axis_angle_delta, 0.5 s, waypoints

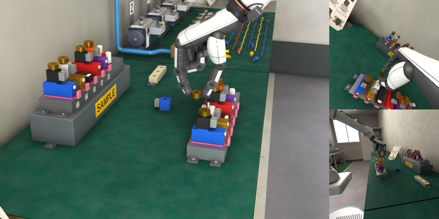R 529 235 144, 1 1 -100, 100 2 1, 9, tips 22 45 176, 22 86 178, 9 64 90, -14 60 79, -31 59 72. Base. Camera 350 1157 517, 24 -88 -41, -96 -27 2

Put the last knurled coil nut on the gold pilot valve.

position: -2.6 -1.2 -0.1; rotation: -0.41 0.91 0.03 0.9; gripper: 0.0; thumb: 0.2 1.2 -0.3; index: 0.2 -1.3 -0.4; middle: 0.0 0.0 0.0; ring: 0.0 0.0 0.0; little: 0.1 0.0 0.0
base: 0.0 0.0 0.0
